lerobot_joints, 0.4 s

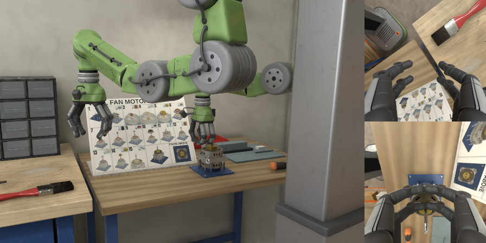R joints -14 -14 79 29 39 -116 59, 505 -95 109, 0 0 -100, 99 -11 0, 0, tips 19 -8 130, 18 6 130, -18 7 131, -18 -7 131. L joints 17 -13 79 47 120 147 -29, 491 324 205, 0 0 -100, 67 74 0, 52, tips 18 34 147, 18 -34 147, -18 -34 146, -18 34 146. Torso joints 837. Base. Camera -458 600 423, 83 -52 -19, -53 -85 1
{"right_j1.pos": -13.6, "right_j2.pos": -13.7, "right_j3.pos": 79.2, "right_j4.pos": 29.0, "right_j5.pos": 38.7, "right_j6.pos": -116.2, "right_j7.pos": 58.6, "right_grip.pos": 0, "right_thumb_x.pos": 18.5, "right_thumb_y.pos": -7.5, "right_thumb_z.pos": 130.1, "right_index_x.pos": 18.4, "right_index_y.pos": 5.9, "right_index_z.pos": 129.7, "right_middle_x.pos": -18.4, "right_middle_y.pos": 7.1, "right_middle_z.pos": 130.6, "right_ring_x.pos": -18.4, "right_ring_y.pos": -6.6, "right_ring_z.pos": 130.6, "left_j1.pos": 17.1, "left_j2.pos": -12.8, "left_j3.pos": 78.8, "left_j4.pos": 46.6, "left_j5.pos": 120.5, "left_j6.pos": 147.1, "left_j7.pos": -29.0, "left_grip.pos": 41, "left_thumb_x.pos": 18.1, "left_thumb_y.pos": 34.3, "left_thumb_z.pos": 146.5, "left_index_x.pos": 18.4, "left_index_y.pos": -34.0, "left_index_z.pos": 146.6, "left_middle_x.pos": -18.4, "left_middle_y.pos": -33.8, "left_middle_z.pos": 146.3, "left_ring_x.pos": -18.4, "left_ring_y.pos": 34.2, "left_ring_z.pos": 146.3, "t1.pos": 837.3, "forward.pos": 0.0, "left.pos": 0.0, "turn_left.pos": 0.0}

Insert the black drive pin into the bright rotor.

{"right_j1.pos": -13.3, "right_j2.pos": -13.9, "right_j3.pos": 79.2, "right_j4.pos": 29.2, "right_j5.pos": 38.6, "right_j6.pos": -116.2, "right_j7.pos": 58.3, "right_grip.pos": 0, "right_thumb_x.pos": 18.5, "right_thumb_y.pos": -6.5, "right_thumb_z.pos": 129.7, "right_index_x.pos": 18.4, "right_index_y.pos": 3.9, "right_index_z.pos": 128.7, "right_middle_x.pos": -18.4, "right_middle_y.pos": 4.2, "right_middle_z.pos": 129.1, "right_ring_x.pos": -18.4, "right_ring_y.pos": -3.7, "right_ring_z.pos": 129.2, "left_j1.pos": 17.1, "left_j2.pos": -12.8, "left_j3.pos": 78.8, "left_j4.pos": 46.6, "left_j5.pos": 120.5, "left_j6.pos": 147.1, "left_j7.pos": -29.0, "left_grip.pos": 42, "left_thumb_x.pos": 18.1, "left_thumb_y.pos": 34.4, "left_thumb_z.pos": 146.6, "left_index_x.pos": 18.4, "left_index_y.pos": -34.2, "left_index_z.pos": 147.0, "left_middle_x.pos": -18.4, "left_middle_y.pos": -33.5, "left_middle_z.pos": 146.2, "left_ring_x.pos": -18.4, "left_ring_y.pos": 34.5, "left_ring_z.pos": 146.5, "t1.pos": 837.3, "forward.pos": -0.2, "left.pos": 0.0, "turn_left.pos": 0.0}
